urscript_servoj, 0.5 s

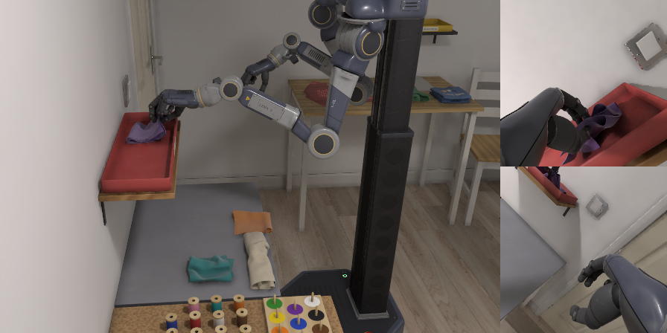R joints 27 -25 8 138 41 -76 -45, 335 -230 324, 25 6 -97, 93 25 26, 40, tips 15 19 124, 24 74 125, 6 74 125, -10 41 66, -21 39 60. L joints 21 24 -29 95 4 -43 9, 645 167 384, 58 -5 -81, -81 7 -58, 2, tips 16 -42 121, 23 -59 124, 6 -58 124, -10 -43 56, -22 -42 51. Torso joints 760. Base. Camera 515 1616 942, -8 -89 -44, -100 9 0
servoj([0.4730, -0.4278, 0.1405, 2.4089, 0.7101, -1.3282, -0.7794]) # right
rq_move(149) # right
set_thumb([0.015, 0.019, 0.124]) # right
set_index([0.024, 0.074, 0.125]) # right
set_middle([0.006, 0.074, 0.125]) # right
set_ring([-0.010, 0.041, 0.066]) # right
set_little([-0.021, 0.039, 0.060]) # right
servoj([0.3689, 0.4249, -0.5141, 1.6524, 0.0630, -0.7578, 0.1559]) # left
rq_move(250) # left
set_thumb([0.016, -0.042, 0.121]) # left
set_index([0.023, -0.059, 0.124]) # left
set_middle([0.006, -0.058, 0.124]) # left
set_ring([-0.010, -0.043, 0.056]) # left
set_little([-0.022, -0.042, 0.051]) # left
set_torso([0.760])
set_base([0.000, 0.000, 0.0000])

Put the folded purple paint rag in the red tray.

rq_move(150) # right
set_thumb([0.015, 0.020, 0.124]) # right
set_middle([0.006, 0.075, 0.125]) # right
set_ring([-0.010, 0.041, 0.065]) # right
servoj([0.3258, 0.5011, -0.5176, 1.6237, 0.0814, -0.9273, 0.1822]) # left
rq_move(255) # left
set_thumb([0.017, -0.050, 0.118]) # left
set_index([0.022, -0.054, 0.122]) # left
set_middle([0.006, -0.053, 0.121]) # left
set_ring([-0.010, -0.042, 0.056]) # left
set_base([0.000, 0.000, -0.0003])
